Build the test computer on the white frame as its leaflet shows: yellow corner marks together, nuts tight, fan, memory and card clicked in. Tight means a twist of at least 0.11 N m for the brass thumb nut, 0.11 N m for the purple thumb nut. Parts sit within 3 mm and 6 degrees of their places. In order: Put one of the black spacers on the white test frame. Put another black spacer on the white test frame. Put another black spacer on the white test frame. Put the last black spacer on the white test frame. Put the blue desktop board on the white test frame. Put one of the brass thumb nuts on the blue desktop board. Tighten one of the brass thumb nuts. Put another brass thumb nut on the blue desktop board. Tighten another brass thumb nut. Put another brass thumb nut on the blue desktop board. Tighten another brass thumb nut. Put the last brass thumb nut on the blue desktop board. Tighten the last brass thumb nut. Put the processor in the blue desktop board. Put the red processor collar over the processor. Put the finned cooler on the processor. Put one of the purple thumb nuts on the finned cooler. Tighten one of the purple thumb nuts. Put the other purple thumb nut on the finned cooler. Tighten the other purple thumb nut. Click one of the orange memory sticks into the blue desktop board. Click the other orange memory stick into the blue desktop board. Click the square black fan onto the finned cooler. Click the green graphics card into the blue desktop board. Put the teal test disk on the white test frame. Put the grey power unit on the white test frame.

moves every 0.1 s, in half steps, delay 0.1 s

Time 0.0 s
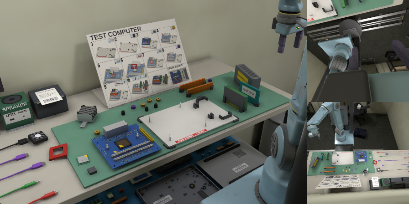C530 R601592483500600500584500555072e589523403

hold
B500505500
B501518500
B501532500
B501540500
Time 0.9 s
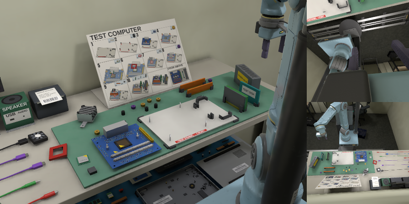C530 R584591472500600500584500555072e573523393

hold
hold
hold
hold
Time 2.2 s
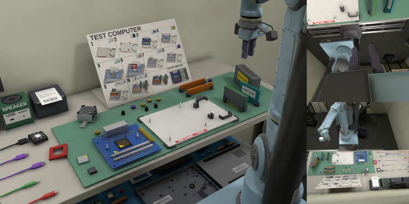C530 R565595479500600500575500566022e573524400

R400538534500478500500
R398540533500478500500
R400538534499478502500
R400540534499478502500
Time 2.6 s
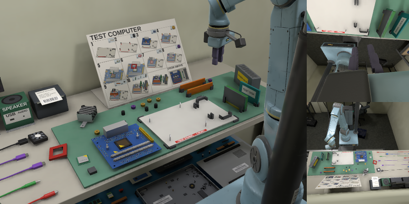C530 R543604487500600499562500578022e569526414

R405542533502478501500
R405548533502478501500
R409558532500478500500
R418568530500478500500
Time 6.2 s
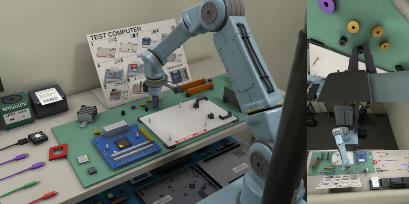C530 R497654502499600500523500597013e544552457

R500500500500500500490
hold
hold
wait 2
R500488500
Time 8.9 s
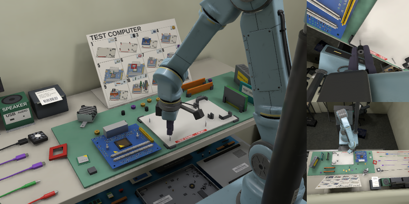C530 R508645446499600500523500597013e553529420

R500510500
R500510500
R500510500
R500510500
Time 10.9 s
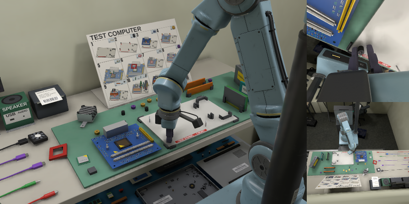C530 R508652446499600500523500597020e549532425

hold
R501500498
hold
hold
R500490500
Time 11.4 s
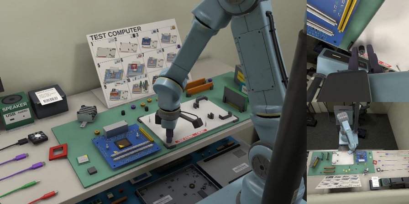C530 R508652445499600500523500597020e549532425

R500480500
R500468500
R497462505
R485468535
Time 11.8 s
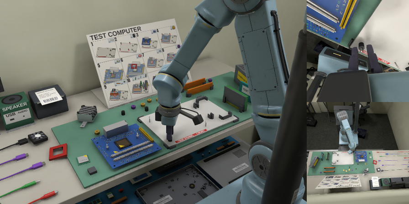C530 R508647445499600500523500597020e553530421

R472480569e498512539
R463492594
R461498602
R458504605
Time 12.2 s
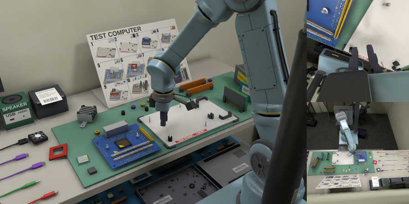C530 R501643462499600500523500597020e550534432

R459506603
R458506605
R462508600
R466514584
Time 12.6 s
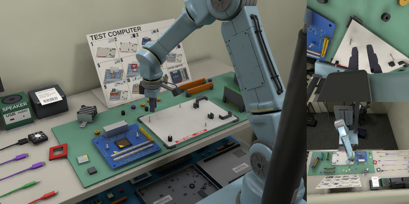C530 R493644482499600500523500597020e546542443

R476518562
R485516533
R495514511
hold
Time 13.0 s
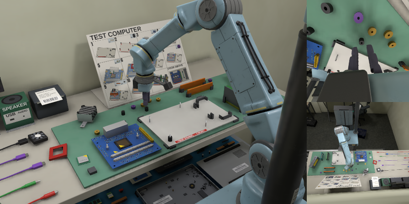C530 R488648496499600500523500597020e541550453

R501502498
hold
hold
R500510500
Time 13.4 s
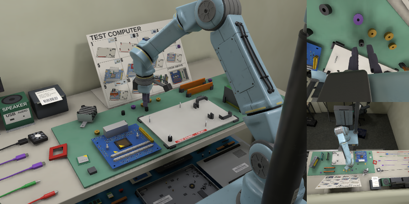C530 R488648496499600500523500597020e541550453

R500522500
R499526502
R499522502
R499514502
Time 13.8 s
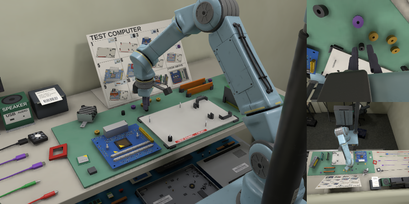C530 R488653496499600500523500597020e539552455

R501508502
hold
hold
R500500500500500500489
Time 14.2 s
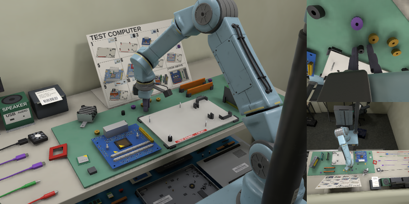C530 R488654496499600500523500597020e539553455

hold
hold
hold
hold
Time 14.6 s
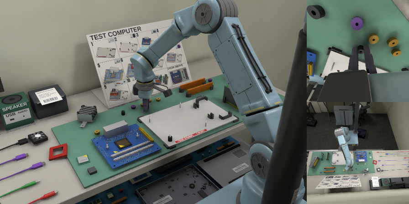C530 R488654496499600500523500597013e539553455

hold
R500500500500500500490
hold
hold
hold
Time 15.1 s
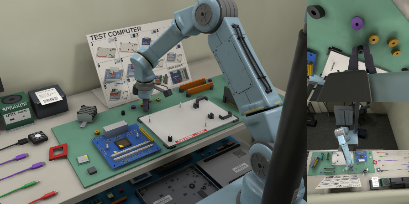C530 R488654496499600500523500597013e539553455

hold
R500488500
R505476497
R527472484
R551474470
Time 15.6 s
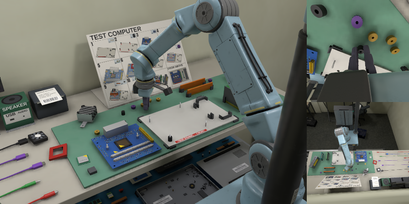C530 R489651496499600500523500597013e542550453

R571476458
R583480449
R590484447
R593484446
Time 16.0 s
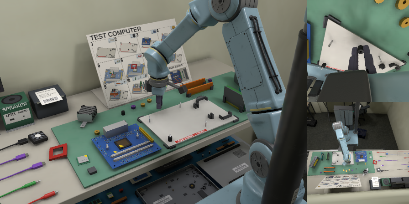C530 R506646486499600501523500597013e553539442

R590484447
R593486446
R590488447
R585490450
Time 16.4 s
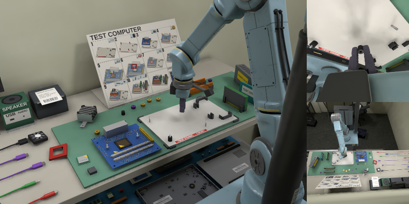C530 R526643474499600501523500597013e564531429

R569500458
R554508468
R531512483
R510512494
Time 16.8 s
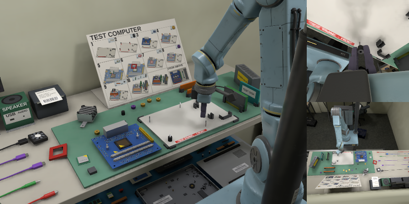C530 R540643466499600500523500597013e568528422

hold
hold
R500500500
hold
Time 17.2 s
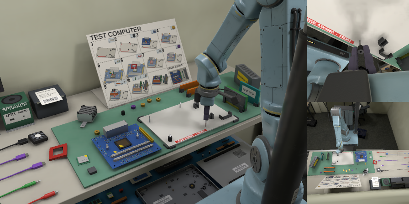C530 R540644466499600500523500597013e568528423

hold
R500504500
R500508500
R500510500
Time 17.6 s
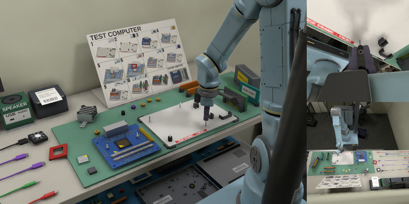C530 R540645466499600500523500597013e568528424

R500510500
R498510499
R498510499
R500510500
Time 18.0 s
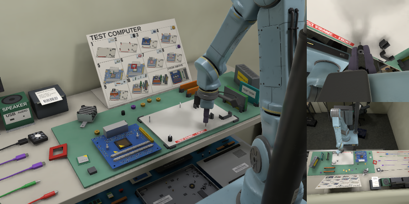C530 R540647465499600500523500597013e567529425

R502510501
R500510500
R500512500
R500512500
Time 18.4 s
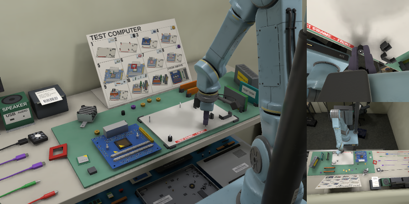C530 R540650466499600500523500597013e567530428

R500510500
R500510500
R500510500
hold
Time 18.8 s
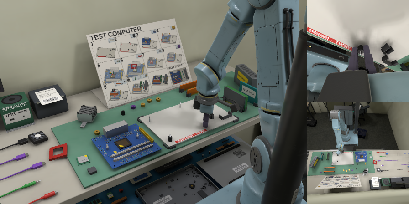C530 R540652466499600500523500597013e566531430

hold
R500502500500500500510
R500502500500500500507
hold
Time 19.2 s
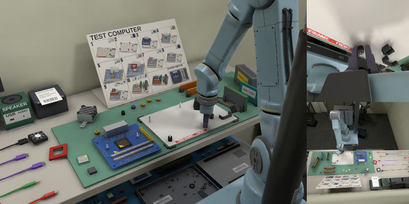C530 R540652465499600500523500597023e566531430

hold
hold
R500500500
R499500498
hold
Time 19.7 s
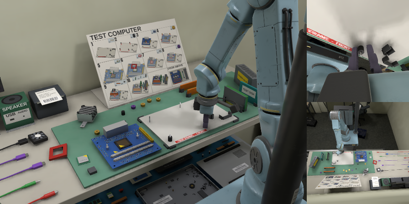C530 R540652465499600500523500597020e566531430

hold
hold
R500484500
R494470500
R462462503
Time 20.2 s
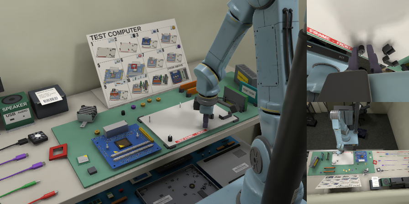C530 R540651465499600500523500597020e566530429

R426464508
R400474509
R388484510
R379488512
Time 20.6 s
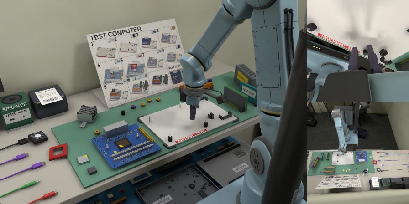C530 R523643467499600500523500597020e559531428

R380490510e449526538
R382492511
R381494512
R379498512
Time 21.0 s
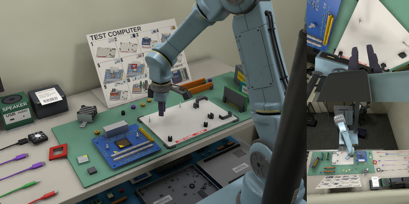C530 R496641469499600500523500597020e547537436

R383504511
R399516509
R420530506
R455534505
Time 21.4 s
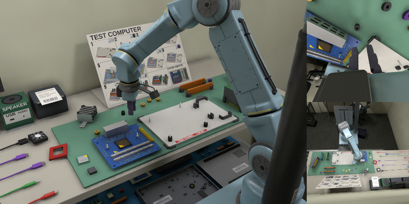C530 R472643471500600500523500597020e532547442

R487530503
R502514501
hold
hold
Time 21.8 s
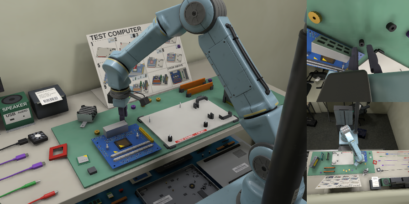C530 R468649471499600500523500597020e529549444

hold
R501512502
R501522502
R500524500
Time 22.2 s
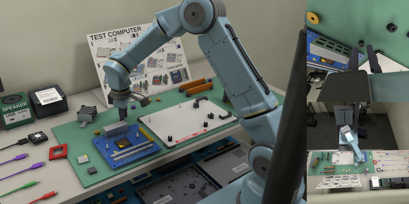C530 R468651472499600500523500597020e529550444

R500520500
R501514502
R501508504
hold
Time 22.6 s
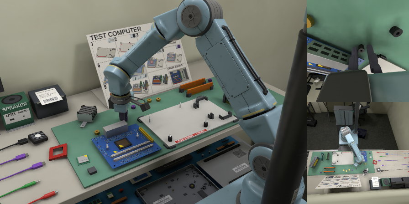C530 R468654472499600500523500597020e528552446

R500502500
R500502500500500500489
R500500500
hold
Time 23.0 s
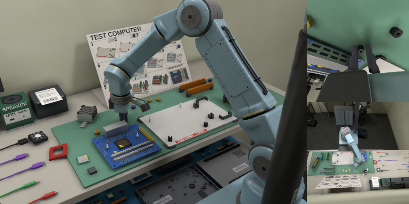C530 R468654472499600500523500597013e528552446

hold
hold
hold
R500488500500500500490
R506476502
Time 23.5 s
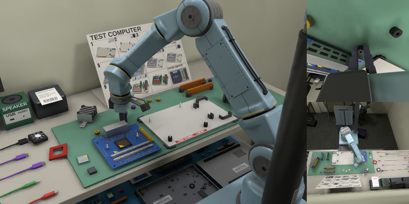C530 R468653472499600500523500597013e528551445

R533472515
R566472532
R590474544
R603476549
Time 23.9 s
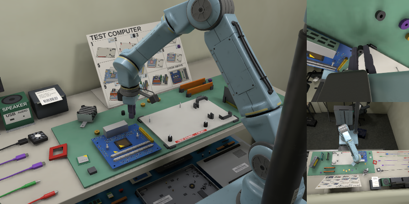C530 R481647478499600500523500597012e538546445

R608480553
R610482553
R608484553
R604486552
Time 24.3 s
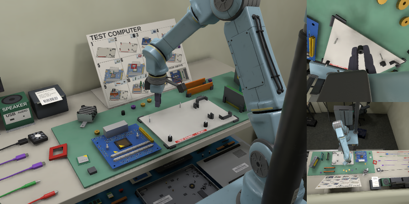C530 R505643490499600500523500597012e553541445

R588496544
R570506535
R537512518
R513512505
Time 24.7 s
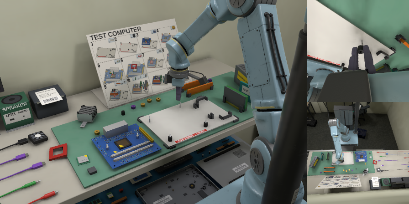C530 R520643498499600500523500597012e560540447

R500508500
hold
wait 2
R500502500
R500506500
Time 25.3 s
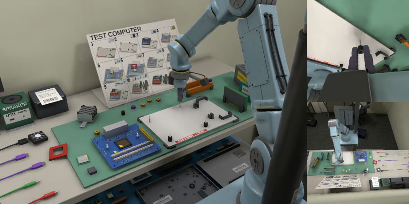C530 R520645498499600500523500597012e560541448

R500508500
R500510500
R500510500
R500510500
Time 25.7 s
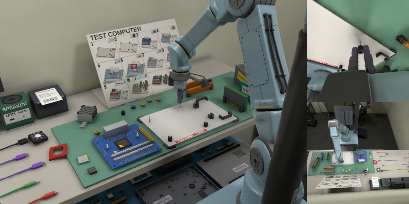C530 R520646498499600500523500597012e560542449

R500512500
R502512501
R502510501
R500510500
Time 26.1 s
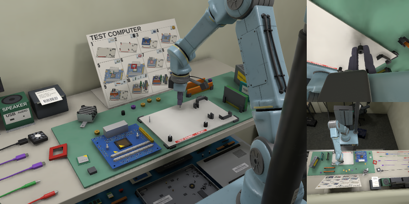C530 R521649498499600500523500597012e559543450

R500510500
R500510500
R500510500
R500510500
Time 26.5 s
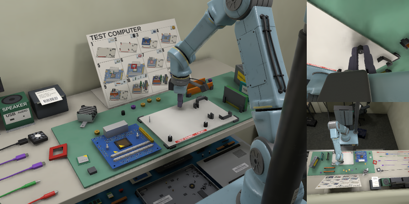C530 R521651498499600500523500597012e559543451

R500508500
hold
hold
R500500500500500500510
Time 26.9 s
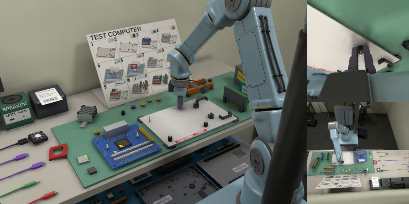C530 R521652498499600500523500597012e559544452

R500500500500500500507
hold
hold
hold
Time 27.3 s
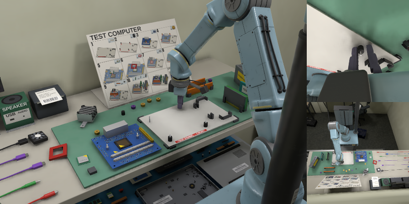C530 R521652498499600500523500597019e559544452

R498500499
R499500498
hold
hold
